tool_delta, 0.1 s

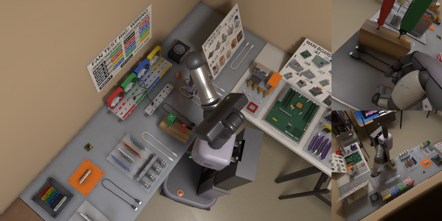R 244 1522 689, 31 92 -25, -71 5 -70, 8, tips 15 25 90, 15 54 92, 5 37 62, -8 34 55. Base. Camera 2443, 4 93 36, 100 -5 0

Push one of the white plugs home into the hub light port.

R534481553503520497501t500500500i500499500m500500499r500500499 B500500500
